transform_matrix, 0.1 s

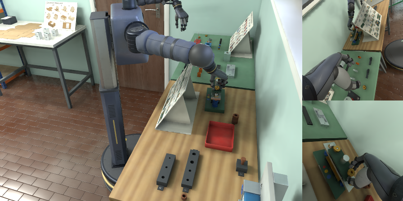R 499 -190 933, 0 0 -100, 99 13 0, 26, tips 14 26 124, 24 66 125, 6 66 125, -10 40 59, -22 40 53. L 417 398 1094, 0 0 -100, -33 94 0, 57, tips 15 -11 124, 24 -82 125, 6 -83 126, -10 -40 66, -21 -40 59. Base. Camera -6 -1329 1672, 9 82 -56, 99 -13 -4
right matrix: -0.129 0.992 -0.002 0.499 0.992 0.129 -0.004 -0.190 -0.004 -0.003 -1.000 0.933; gripper: 0.026; thumb: 0.014 0.026 0.124; index: 0.024 0.066 0.125; middle: 0.006 0.066 0.125; ring: -0.010 0.040 0.059; little: -0.022 0.040 0.053
left matrix: -0.944 -0.330 0.001 0.417 -0.330 0.944 -0.001 0.398 -0.001 -0.001 -1.000 1.094; gripper: 0.057; thumb: 0.015 -0.011 0.124; index: 0.024 -0.082 0.125; middle: 0.006 -0.083 0.126; ring: -0.010 -0.040 0.066; little: -0.021 -0.040 0.059
base: 0.000 0.000 0.000

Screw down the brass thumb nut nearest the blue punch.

right matrix: -0.144 0.990 -0.002 0.499 0.990 0.144 -0.003 -0.189 -0.003 -0.003 -1.000 0.934; thumb: 0.015 0.026 0.124; index: 0.024 0.067 0.125; middle: 0.006 0.068 0.125; ring: -0.010 0.040 0.062; little: -0.022 0.040 0.056
left matrix: -0.944 -0.330 0.002 0.417 -0.330 0.944 -0.001 0.399 -0.001 -0.002 -1.000 1.094; gripper: 0.056; ring: -0.010 -0.040 0.065
